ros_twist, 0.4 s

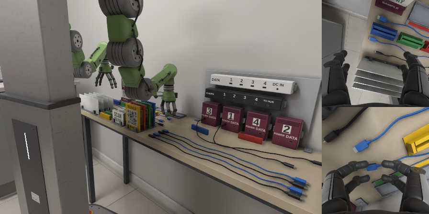R 496 -189 23, 1 -1 -100, 69 72 0, 26, tips 18 -21 131, 18 21 131, -18 21 131, -18 -21 131. L 560 342 143, 2 1 -100, 1 -100 -1, 126, tips 18 74 147, 18 -74 147, -18 -74 147, -18 74 147. Base. Camera -489 -654 367, 86 45 -26, 47 -88 2

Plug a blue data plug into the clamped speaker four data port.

right_twist: {linear: {x: 0.004, y: 0.012, z: 0.000}, angular: {x: 0.00, y: -0.01, z: -1.07}}
right_gripper: {position: 0.026}
right_thumb: {thumb_x: 0.000, thumb_y: 0.000, thumb_z: 0.000}
right_index: {index_x: 0.000, index_y: 0.000, index_z: 0.000}
right_middle: {middle_x: 0.000, middle_y: 0.000, middle_z: 0.000}
right_ring: {ring_x: 0.000, ring_y: 0.000, ring_z: 0.000}
left_twist: {linear: {x: 0.000, y: 0.000, z: 0.000}, angular: {x: 0.00, y: 0.00, z: 0.00}}
left_gripper: {position: 0.126}
left_thumb: {thumb_x: 0.000, thumb_y: 0.000, thumb_z: 0.000}
left_index: {index_x: 0.000, index_y: 0.000, index_z: 0.000}
left_middle: {middle_x: 0.000, middle_y: 0.000, middle_z: 0.000}
left_ring: {ring_x: 0.000, ring_y: 0.000, ring_z: 0.000}
cmd_vel: {linear: {x: 0.000, y: 0.000}, angular: {z: 0.000}}
